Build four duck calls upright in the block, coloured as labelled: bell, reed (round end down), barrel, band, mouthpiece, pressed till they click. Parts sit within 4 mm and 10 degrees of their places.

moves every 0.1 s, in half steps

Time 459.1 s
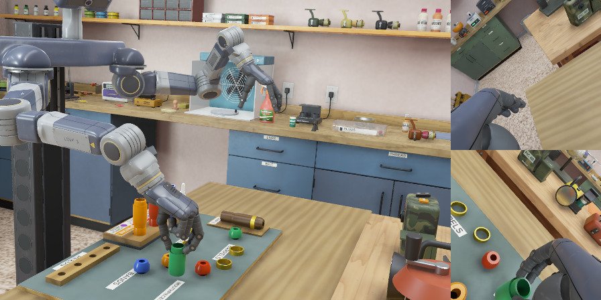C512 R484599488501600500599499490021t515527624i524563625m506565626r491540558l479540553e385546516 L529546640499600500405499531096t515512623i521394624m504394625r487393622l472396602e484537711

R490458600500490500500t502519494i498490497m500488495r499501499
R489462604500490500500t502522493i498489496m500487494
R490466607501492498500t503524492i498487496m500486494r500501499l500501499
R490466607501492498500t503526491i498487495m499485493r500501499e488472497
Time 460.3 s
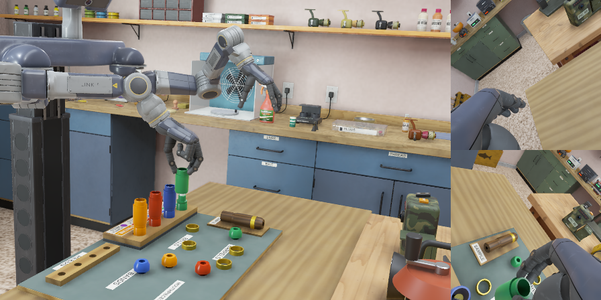C512 R478577557504600500599496510021t515528624i523562625m506565626r490542556l478542551e380525515 L529546640499600500405499531096t515512623i521394624m504394625r487393622l472396602e484537711

R490474607501490498500e545472516
R490480607501490498500e548476518
R490496600500490500500t502518495i499491497m500488495r499501500e552486519
R490510588500492500500t502517495e551496518
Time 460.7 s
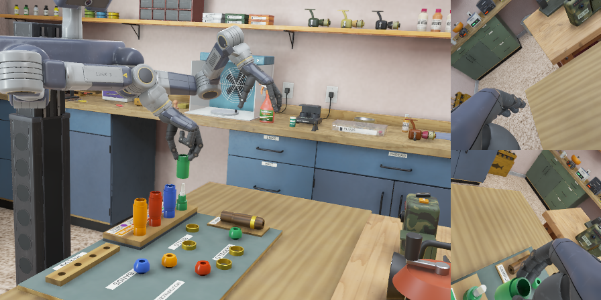C512 R476575580504600500598496518021t515527624i524563625m506565626r490543556l478542551e390520519 L529546640499600500405499531096t515512623i521394624m504394625r487393622l472396602e484537711

R494522559501492498500e535506512
R495528528501494498500
R496520509
R496506502
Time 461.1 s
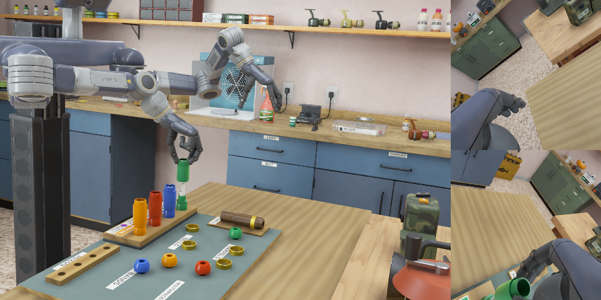C512 R476579586505600501598495521021t515527624i524563625m506565626r490543556l478542551e395521521 L529546640499600500405499531096t515512623i521394624m504394625r487393622l472396602e484537711

hold
hold
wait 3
R498498496
hold
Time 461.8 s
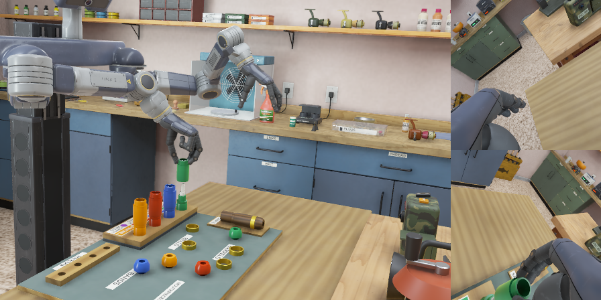C512 R476579585505600501598495521021t515527624i524563625m506565626r490543556l478542551e395521520 L529546640499600500405499531096t515512623i521394624m504394625r487393622l472396602e484537711

hold
hold
R499502502
R499506502496500499500
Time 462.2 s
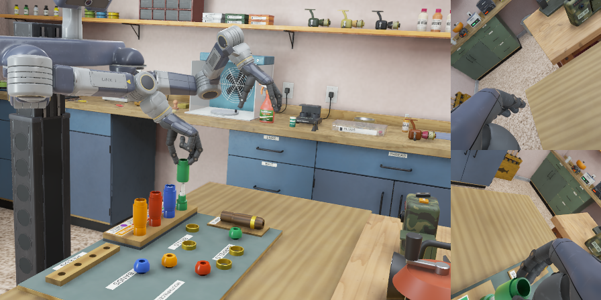C512 R476580585505600500598495521021t515527624i524563625m506565626r490543556l478542551e395522520 L529546640499600500405499531096t515512623i521394624m504394625r487393622l472396602e484537711

R499508502
R499508502497500501500
R497510501
R497510501
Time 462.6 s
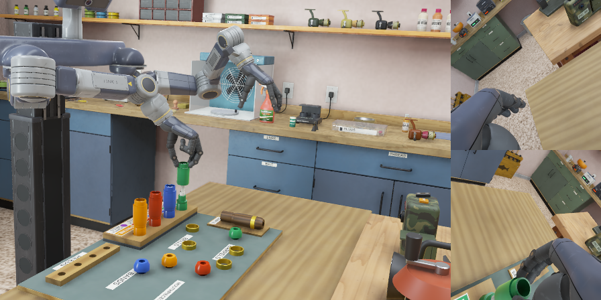C512 R476582585505600498598496521021t515527624i524563625m506565626r490543556l478542551e396522521 L529546640499600500405499531096t515512623i521394624m504394625r487393622l472396602e484537711

R497510501
R497510501
R497510501
R497508501
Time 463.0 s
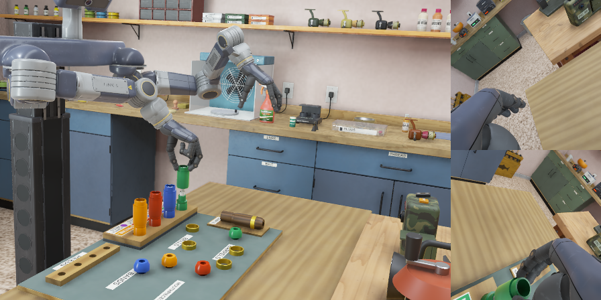C512 R476584585505600498598496521021t515527624i524563625m506565626r490543556l478542551e397524521 L529546640499600500405499531096t515512623i521394624m504394625r487393622l472396602e484537711

R497508501t503518495
R497510501
R497510501
R497510501e503500502
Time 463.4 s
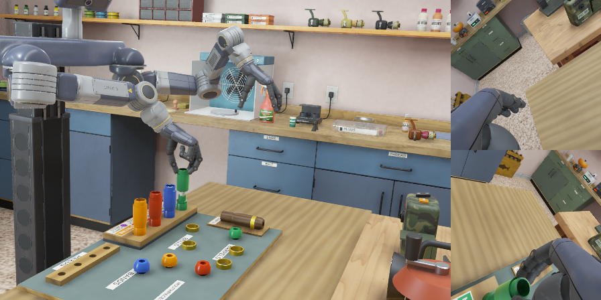C512 R476586585505600498598496521021t516527624i524563625m506564626r490543556l478542551e397525521 L529546640499600500405499531096t515512623i521394624m504394625r487393622l472396602e484537711

R497510501
R497508501
R497508501
R498510499
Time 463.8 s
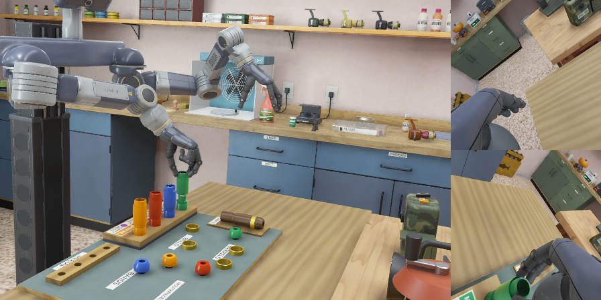C512 R476589586505600498598496521021t516527624i524563625m506564626r490543556l478542551e397525521 L529546640499600500405499531096t515512623i521394624m504394625r487393622l472396602e484537711

R498510499
R497510501
R497510501
R497512501t502519494i498490497m500487494
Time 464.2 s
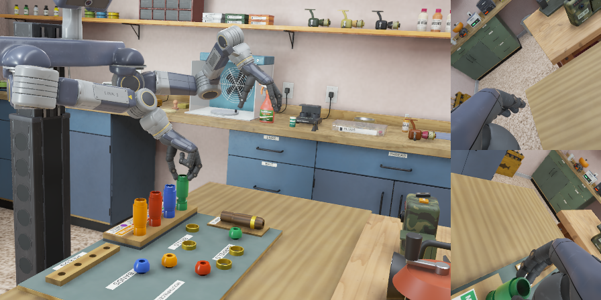C512 R476591585505600498598496521021t516527624i524563625m506564626r490543556l478542551e398527521 L529546640499600500405499531096t515512623i521394624m504394625r487393622l472396602e484537711

R498510499t502518495i498491498m500488495
R498510499t502519494i498490497m500488494
R497510501
R497512501t502521494m499487494
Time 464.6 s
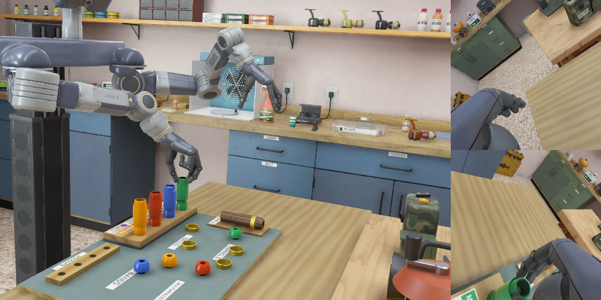C512 R476593586505600498598495521021t516527624i523562625m506564625r490543556l478542551e398529521 L529546640499600500405499531096t515512623i521394624m504394625r487393622l472396602e484537711

R497514501t502523493i498489496m499486494
R497516501t503526491i498488496m499485493
R497514501
R496518499
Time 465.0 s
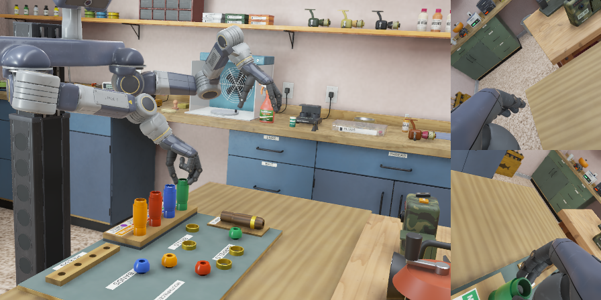C512 R476594586506600498598495521021t515527624i523562625m505564625r490543556l478542551e398530521 L529546640499600500405499531096t515512623i521394624m504394625r487393622l472396602e484537711

R497522498
R497526498t502526491i499487495m500486494
R497530498
R497534498e504510501
